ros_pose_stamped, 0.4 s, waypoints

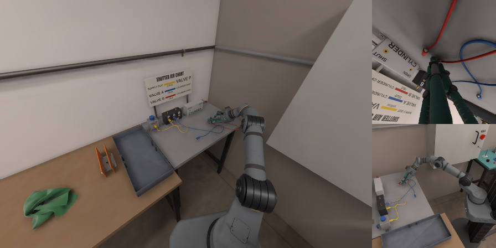R 785 -179 24, 55 52 -65, -48 -44 -76, 15. Head -10 40. Camera 25 154 657, 76 -13 -64, -17 -99 0
pose: {position: {x: 0.7853, y: -0.1790, z: 0.0236}, orientation: {x: -0.833, y: 0.364, z: -0.165, w: 0.383}}
gripper: {position: 0.0151}
head: {pan: -0.171, tilt: 0.691}

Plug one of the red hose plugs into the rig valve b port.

pose: {position: {x: 0.7890, y: -0.1339, z: 0.0468}, orientation: {x: -0.788, y: 0.453, z: -0.207, w: 0.361}}
gripper: {position: 0.0000}
head: {pan: -0.174, tilt: 0.692}
